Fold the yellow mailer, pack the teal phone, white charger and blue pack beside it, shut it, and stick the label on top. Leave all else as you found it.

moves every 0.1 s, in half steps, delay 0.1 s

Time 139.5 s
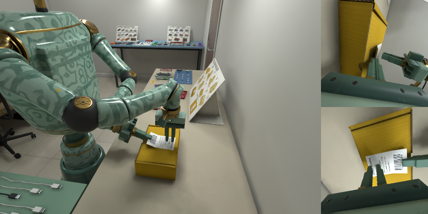C531 R510620382500600500402500518012e453558337 L490621386592537484536407492000e458582462

R498524499
R498510499
R498510499
hold
hold
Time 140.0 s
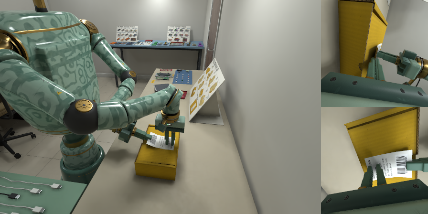C531 R510623382501600500402501518012e452560339 L490621386592537484536407493000e458582463

L500500500499500502512
hold
hold
hold
L500498500
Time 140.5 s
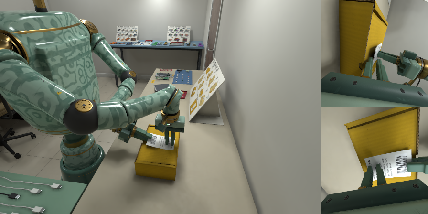C531 R510623382501600500402501518012e452560339 L490621386591537484537407493012e458582463

L500496500
R496500500 L488490512500502500506e505500513
R493486501 L465478535498502504500e502510538
R476482505 L465470559496504509513e509510568
R448488509 L488468580492506512500e525492595
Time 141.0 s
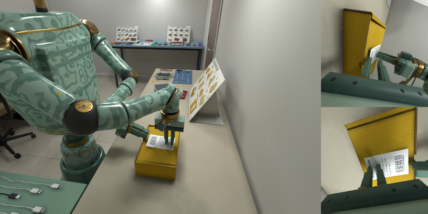C531 R509622383501600500402501518012e452560338 L485618391590540482539408493031e459583467

R445506510 L514468592490508513513e538470609
R473522506 L526470593491508516500e539452614
R495524502 L535472588491508516513e535438612
L543472585491508516500e530424610
R496502500 L550472584491508516513e521414610
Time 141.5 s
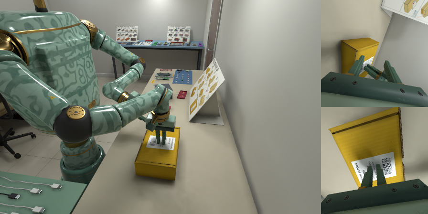C531 R501624384501600500402501518012e449562333 L490610415582549471551414498057e468574496

R493488501 L555472582491508516500e507408611
R476484505 L540478562492506512500e495428583
R448490509 L515486529
R444506508 L501496507499500502500
R472520503
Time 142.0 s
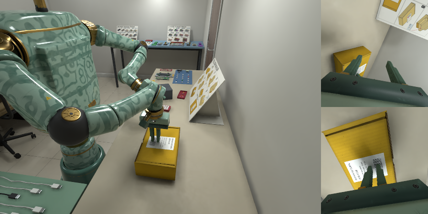C531 R492622386501600500402501518012e447562329 L499605430575555464559420500070e469555519

R495522502499500502500
hold
R499510502
hold
hold
hold
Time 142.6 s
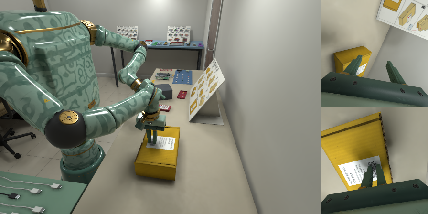C531 R492624386501600500402501518012e446562329 L499605430575555464559420500070e469555519

hold
hold
L503500499
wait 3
R498474499502500501518
R493440492502500501535
R482430472
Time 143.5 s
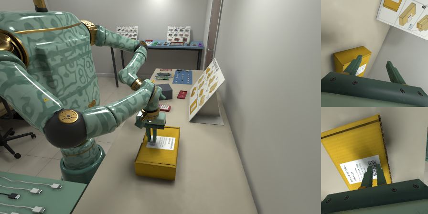C531 R491620385501600500402501518027e447561328 L500605430575555464560420500070e469555519

R467440452499500502521 L497498501
R460448443
R459452440499500502517
R457452439
R458456442
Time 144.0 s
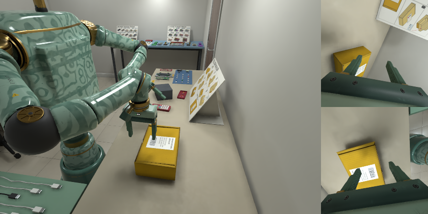C531 R482605372501600500402501518080e441551314 L500605430575555464560420500070e469555519

R474472464
hold
R500498500
hold
hold
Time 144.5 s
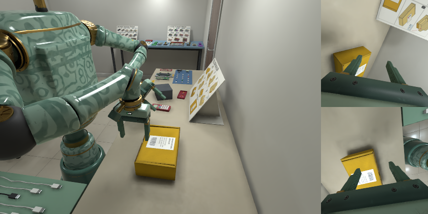C531 R478600366500600500402500518080e435547306 L500605430575555464560420500070e469555519

hold
hold
hold
hold
hold
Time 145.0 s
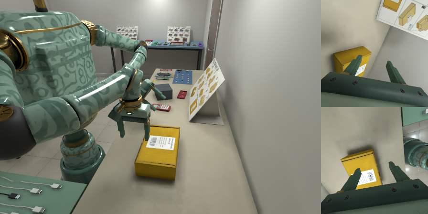C531 R478600365500600500402500518080e435546307 L500605430575555464560420500070e469555519

hold
hold
hold
hold
hold
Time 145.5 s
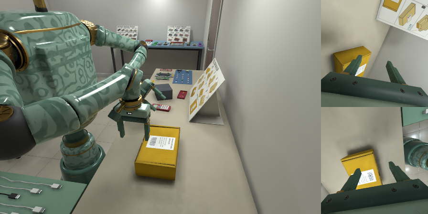C531 R478600365500600500402500518080e435546306 L500605430575555464560420500070e469555519

done
